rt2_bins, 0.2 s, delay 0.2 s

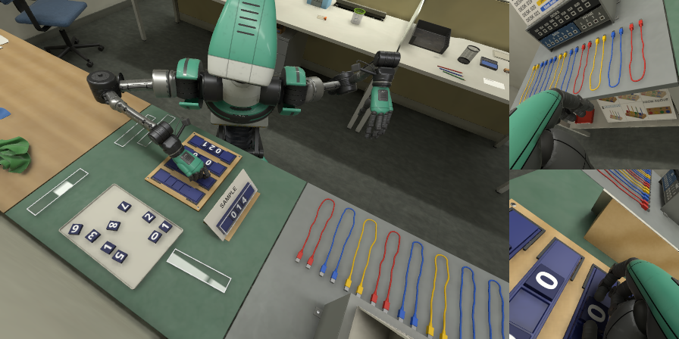R 428 -154 18, -4 4 -100, 50 87 1, 15, tips 17 26 107, 18 66 108, 6 44 63, -10 43 56, -22 42 51. L 301 459 215, 0 0 -100, -100 0 0, 96, tips 15 12 123, 21 -106 124, 4 -106 125, -13 -107 122, -28 -104 102. Base. Camera 973 -14 821, -59 8 -81, 1 100 9

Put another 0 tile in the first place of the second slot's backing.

0 128 128 128 128 128 128 194 127 125 128 127 132 128 128 128 130 128 128 129 128 127 129 128 128 128 128 128 128 0 128 128 128 128 128 128 128 128 128 128 128 128 128 128 128 128 128 128
